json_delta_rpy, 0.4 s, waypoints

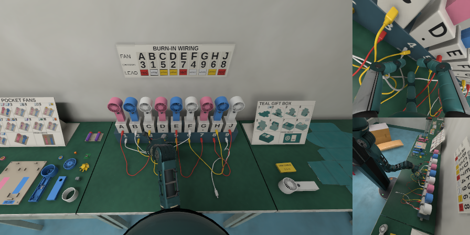R 553 64 106, 72 -19 -66, 0 -96 28, 30, tips 0 -23 152, 20 12 152, -20 12 153. Base. Head 0 46. Camera 110 0 757, 70 0 -72, 0 -100 0

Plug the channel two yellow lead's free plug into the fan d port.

{"arm": {"position": {"x": 18.0, "y": -9.9, "z": -7.3}, "rotation": {"roll": -9.6, "pitch": -8.0, "yaw": 3.4}, "index": {"index_x": 0.1, "index_y": -0.3, "index_z": 0.0}, "middle": {"middle_x": 0.3, "middle_y": 0.4, "middle_z": 0.0}}}
